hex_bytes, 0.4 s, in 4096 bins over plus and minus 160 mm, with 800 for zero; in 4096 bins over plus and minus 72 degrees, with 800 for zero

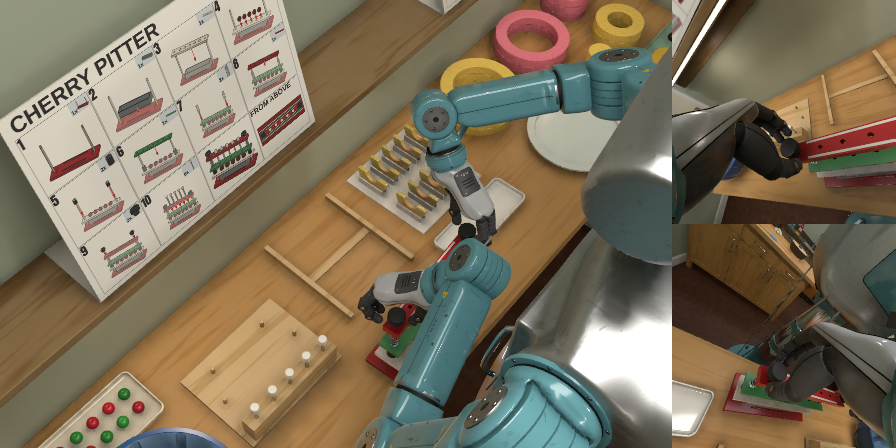R 217 1196 837, 0 100 -1, 54 0 -84, 38, tips 15 21 125, 24 73 125, 7 73 125. L 93 1197 675, 1 100 1, 97 0 -23, 38, tips 15 -21 124, 24 -74 125, 6 -73 125. Base. Camera 1383, 0 82 58, 100 0 0

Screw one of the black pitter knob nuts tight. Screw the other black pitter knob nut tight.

7FD7FC7FB8017FF7AB9BF8008008008008008008008008008007FC7F87FF7FF7E09A5800800800800800800800800800800800800
